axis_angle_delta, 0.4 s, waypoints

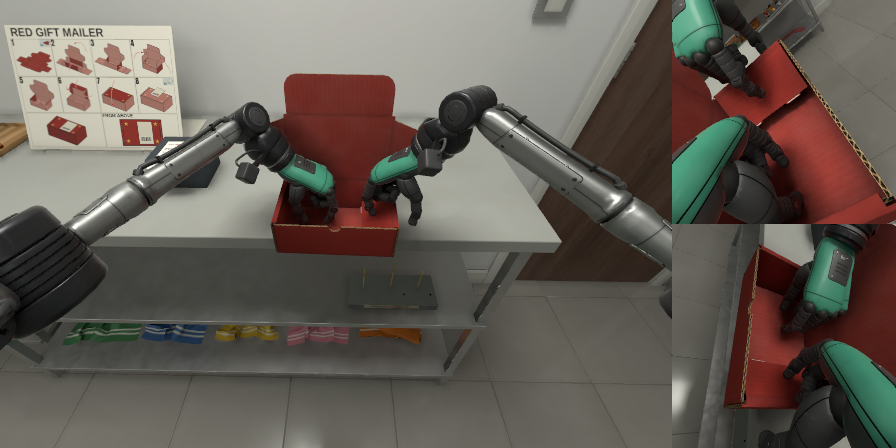R 547 -103 943, -6 -15 -99, 48 86 -16, 41, tips 15 9 124, 15 87 125, 6 43 75, -10 41 66, -21 39 59. L 588 40 897, 1 -1 -100, 2 100 -1, 17, tips 15 -24 124, 15 -69 125, 6 -43 75, -10 -40 66, -21 -39 60. Base. Head 0 38. Camera 127 0 1323, 72 0 -69, 0 -100 0

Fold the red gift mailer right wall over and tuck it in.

right position: 1.7 0.2 -0.5; rotation: -0.34 0.16 0.93 17.0; gripper: 3.5; thumb: 0.0 0.5 0.0; index: 0.0 -0.1 0.0; middle: 0.0 0.0 0.0; ring: 0.0 0.0 0.0; little: 0.0 0.0 0.0
left position: 0.0 0.4 -1.7; rotation: 0.91 0.42 -0.03 1.6; gripper: 2.2; thumb: -0.2 0.4 0.1; index: 0.0 -0.3 0.1; middle: 0.0 0.0 0.0; ring: 0.0 0.0 0.0; little: 0.0 0.0 0.0
base: 0.0 0.0 0.0
